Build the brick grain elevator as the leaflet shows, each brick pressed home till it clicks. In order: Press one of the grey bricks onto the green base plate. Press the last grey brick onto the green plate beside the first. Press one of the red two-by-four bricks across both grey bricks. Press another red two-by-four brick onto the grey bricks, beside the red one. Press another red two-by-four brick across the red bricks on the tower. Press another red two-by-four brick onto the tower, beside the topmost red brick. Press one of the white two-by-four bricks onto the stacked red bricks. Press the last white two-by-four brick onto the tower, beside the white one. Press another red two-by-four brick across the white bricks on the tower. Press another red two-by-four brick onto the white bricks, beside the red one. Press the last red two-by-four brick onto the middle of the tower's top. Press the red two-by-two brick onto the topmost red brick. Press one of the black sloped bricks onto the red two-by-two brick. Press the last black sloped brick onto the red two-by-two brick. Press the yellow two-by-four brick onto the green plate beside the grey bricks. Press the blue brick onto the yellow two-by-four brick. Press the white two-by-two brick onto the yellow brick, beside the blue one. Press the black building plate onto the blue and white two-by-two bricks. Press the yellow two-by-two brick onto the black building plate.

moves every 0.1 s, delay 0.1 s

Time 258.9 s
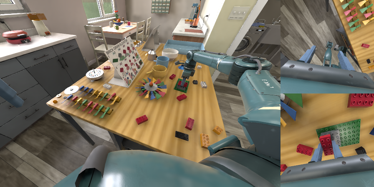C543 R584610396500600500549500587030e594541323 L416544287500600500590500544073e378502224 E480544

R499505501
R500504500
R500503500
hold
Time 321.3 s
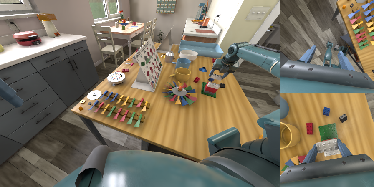C543 R635591392517594530588500452063e618535301 L416544287500600500590500544073e378502224 E480544

R501501500
hold
hold
hold
R500508498
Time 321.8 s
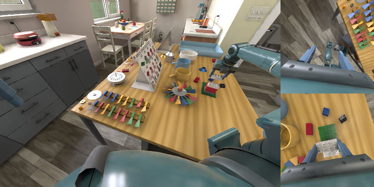C543 R636592392517594530588500452063e617535302 L416544287500600500590500544073e378502224 E480544

R501517496499501500500
R502521496
R501520498
R500516498
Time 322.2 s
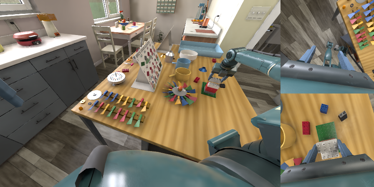C543 R636598391517594529587499451063e618536301 L416544287500600500590500544073e378502224 E480544

R499512498
R499507499
R499504500
hold
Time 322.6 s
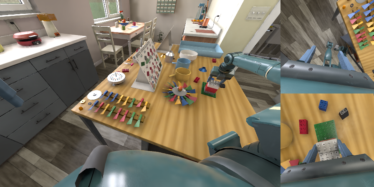C543 R636602390517594529587499451063e618537302 L416544287500600500590500544073e378502224 E480544

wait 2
R501501499
hold
R500502500
R500507501499501501500
R501513502497501502500
R501516502
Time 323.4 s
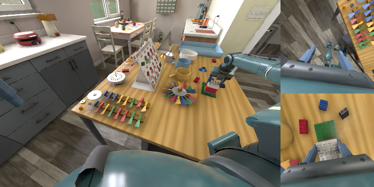C543 R636603391517594529587500451063e617537302 L416544287500600501590500544073e378502225 E480544

R502518502
R502516501501500499500
R502516501502500498500
R501516501501500499500
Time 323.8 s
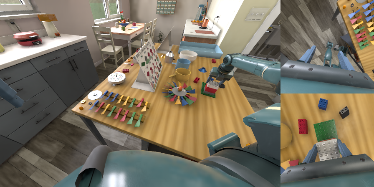C543 R636604392517594529587500451063e617538304 L416544287500600501590499544073e379502225 E480544

hold
R501515501498500501500
R501515502497500501500
hold
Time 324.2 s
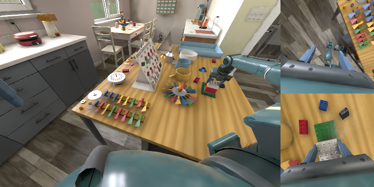C543 R636604391518594531587500451063e618538303 L416544287500600501590500544073e379502225 E480544

R501515501497500501500
R501515501
hold
R501514501
